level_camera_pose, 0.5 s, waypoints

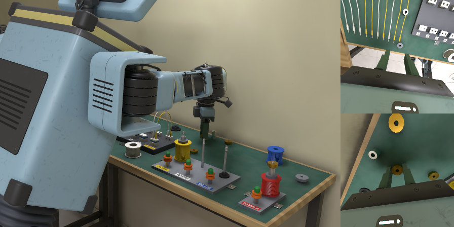R 149 573 1542, 0 100 0, 13 0 -99, 29. L -320 444 1607, -1 100 0, 73 0 -68, 39. Base. Camera 605, 1 30 95, 100 -3 0
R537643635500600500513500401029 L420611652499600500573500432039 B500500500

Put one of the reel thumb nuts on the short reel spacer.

R521615601499600500513500401000
